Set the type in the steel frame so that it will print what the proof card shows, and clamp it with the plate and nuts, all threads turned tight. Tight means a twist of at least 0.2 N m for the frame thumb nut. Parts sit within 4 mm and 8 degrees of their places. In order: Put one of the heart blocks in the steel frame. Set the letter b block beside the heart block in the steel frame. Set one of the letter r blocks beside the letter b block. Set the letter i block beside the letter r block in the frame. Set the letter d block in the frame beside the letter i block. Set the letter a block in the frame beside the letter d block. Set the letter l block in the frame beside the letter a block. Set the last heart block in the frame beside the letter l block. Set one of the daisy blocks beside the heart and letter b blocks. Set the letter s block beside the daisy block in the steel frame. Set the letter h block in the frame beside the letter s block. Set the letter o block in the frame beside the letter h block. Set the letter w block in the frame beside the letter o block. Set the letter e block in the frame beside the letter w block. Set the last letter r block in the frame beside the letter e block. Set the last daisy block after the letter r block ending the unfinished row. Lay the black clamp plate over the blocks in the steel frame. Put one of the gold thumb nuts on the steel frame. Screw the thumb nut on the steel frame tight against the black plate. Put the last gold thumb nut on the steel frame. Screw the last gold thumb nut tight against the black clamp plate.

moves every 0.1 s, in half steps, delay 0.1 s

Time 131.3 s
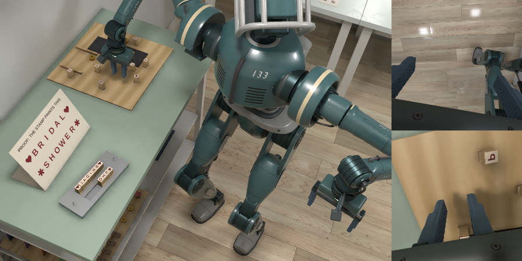C552 R445849587500600499406500535030e485746626 L608793407500600501421500562110e667770439

R503510591e536490509
R502506562e523500507
R501502530
R500502509
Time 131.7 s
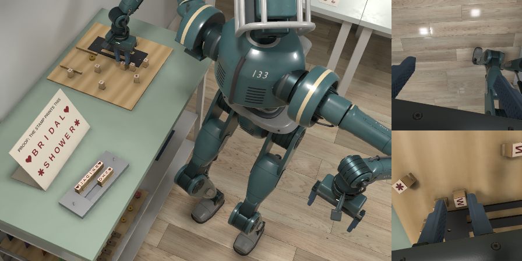C552 R446851604500600499406500534030e494743629 L608793407500600501421500562110e667770439

hold
hold
R498518499502498501496
R496534500
R496538500500498500500
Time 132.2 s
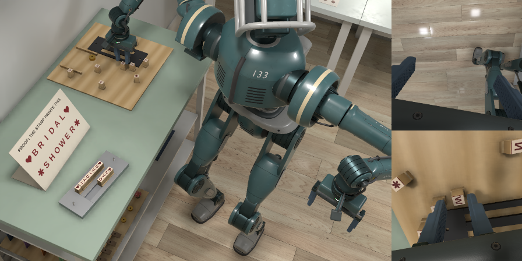C552 R446852605500600500406500533030e493743629 L608793407500600501421500562110e667770439

R498530499500498500474
R500516500
hold
R500504500
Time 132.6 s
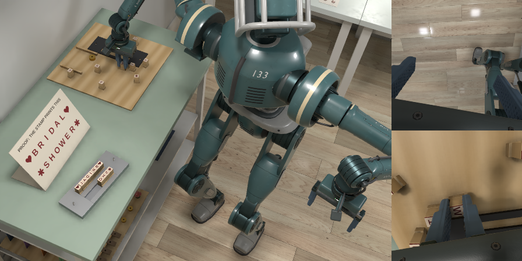C552 R445858605500600500405500532017e489746628 L608793407500600501421500562110e667770439

R500500500
R500482500
R501458498
R501438480e534478504
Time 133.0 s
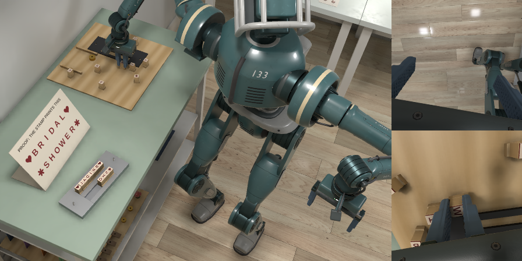C552 R445856605500600500405500532017e490745628 L608793407501600501421500562110e667770439

R498432459
R494452423500502500500
R493476394502504501500
R493494376502506501500e434528485
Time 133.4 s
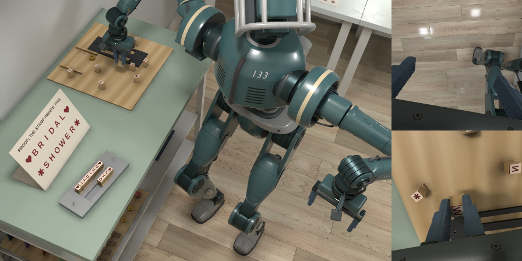C552 R445844593499600500406499533017e493741628 L608793407500600501421500562110e667770439

R492498373501506503500
R491500372501506503500
R493500371503506504500
R492500373503506504500
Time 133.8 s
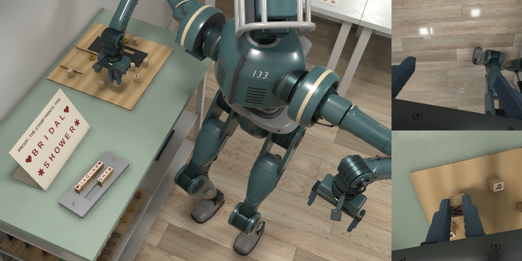C552 R443844565498600502407497537017e477748623 L608793407501600501421500562110e667770439

R491500372500506504500
R492500375500506504500
R492500375503506504500
R491500372503506504500
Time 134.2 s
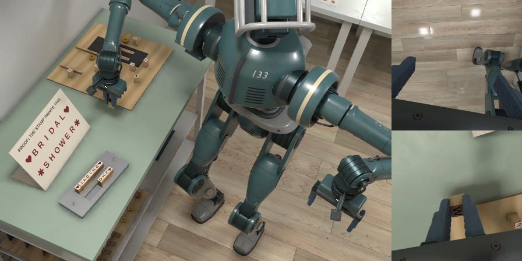C552 R442844538495600503409494541017e458762610 L608793407501600501421500562110e667770439

R491500372500506504500
R492500370500506504500e449556383
R492500373502506505500e460548375
R492500373502506505500e472538374
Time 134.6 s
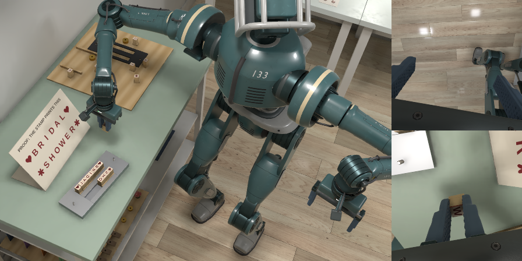C552 R440844510493600505411491546017e444777586 L608793407501600501421500562110e667770439

R492500373500506504500
R491500372500506504500
R492502370500506504500
R492504375
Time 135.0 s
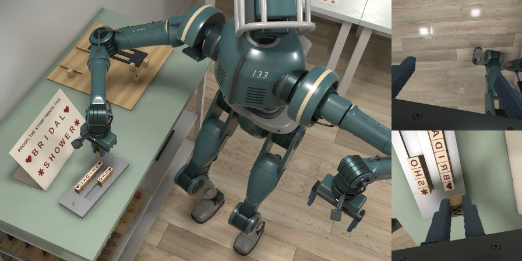C552 R438844483490599507414488550017e440784558 L608793407501600501421500562110e667770439

R494510387499502502500
R498530420
R500548460
R501548489
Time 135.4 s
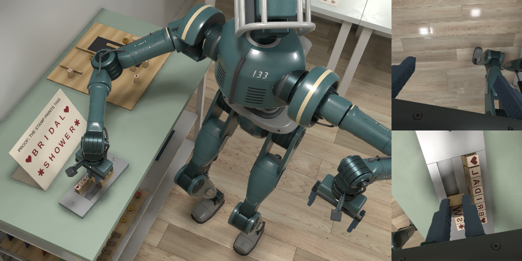C552 R438848462489599508415487551017e445787535 L608793407501600501421500562110e667770439

R502538501
R501520503499500502500
R501508503
hold
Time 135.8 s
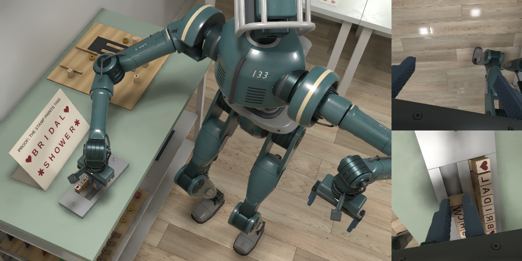C552 R438855462489599507415487551017e446791533 L608793407501600501421500562110e667770439

R500500500
hold
R501504503
R502508505
R502510505
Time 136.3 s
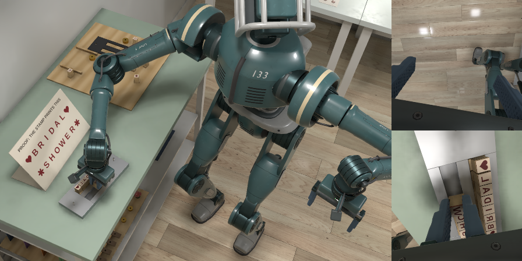C552 R438855462489599507415487551017e446791534 L608793407500600501421500562110e667770439

R501508503
R502508501
R503506499
R504504497498500495500
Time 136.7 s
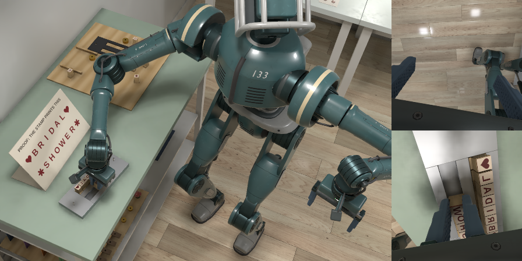C552 R439857463488599507415486552017e446792534 L608793407500600501421500562110e667770439

R501506498493500487500
R499508502488500483500
R500508504489500486500
R500508504494500490500
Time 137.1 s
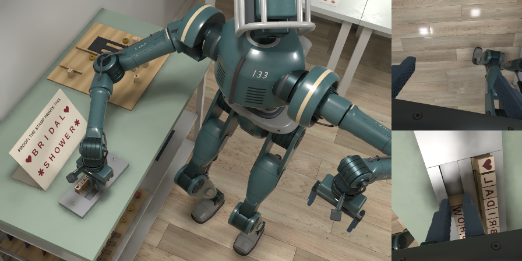C552 R439858463497600501415497552017e446792537 L608793407501600501421500562110e667770439

R501508503
R501508503
hold
hold
R500500500500500500500
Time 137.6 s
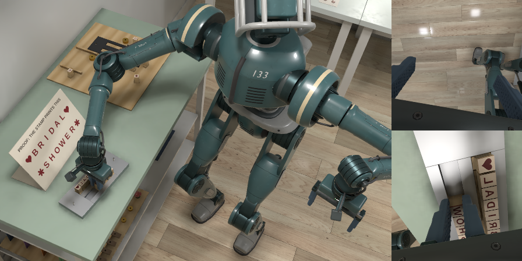C552 R439859463500600499415500552017e446793539 L608793407500600501421500562110e667770439

hold
hold
hold
R500500500500500500513
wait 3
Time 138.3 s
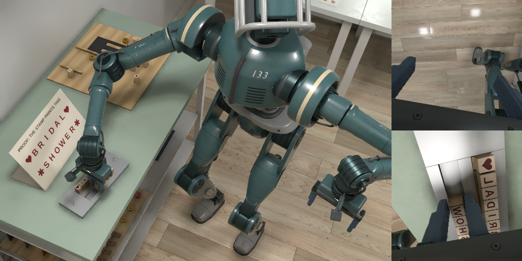C552 R439859463500600499415500552027e446793539 L608793407501600501421500562110e667770439

R500496500
R499480502502500501500
R500462509
R502452532500502500500
